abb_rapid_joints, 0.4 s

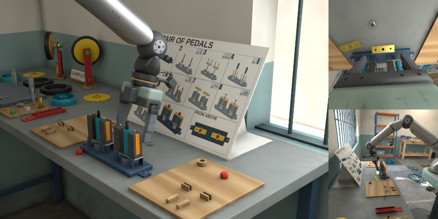R joints 27 51 9 81 -14 67 -12, 539 -221 823, -32 0 -95, 0 -100 0, 100. Torso joints 483. Camera -54 -1015 1196, 63 71 -30, 75 -67 -1
MoveAbsJ [26.9,50.8,8.9,81.2,-14.2,66.7,-12.5], vmax, fine, tool0;
g_MoveTo 99.7;
Set_torso [483.2];

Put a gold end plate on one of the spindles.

MoveAbsJ [26.8,51.8,8.7,81.3,-14.4,65.6,-12.5], vmax, fine, tool0;
